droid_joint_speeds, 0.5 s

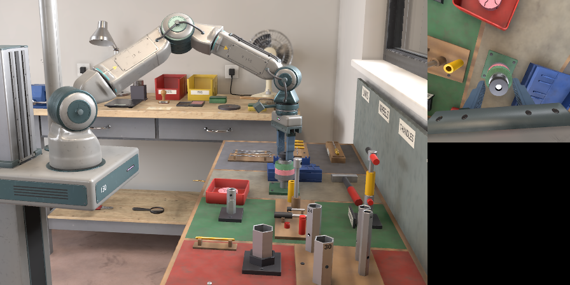R joints -45 55 -47 78 41 65 142, 638 192 116, 0 0 -100, -50 86 0, 52. Torso joints 564. Base. Camera 755 -1313 522, -21 95 -24, 98 22 0

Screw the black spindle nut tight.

[-0.14, -0.33, -0.02, 0.36, -0.08, -0.26, -0.38, 0.42, 0.000, 0.000, 0.000, 0.000]
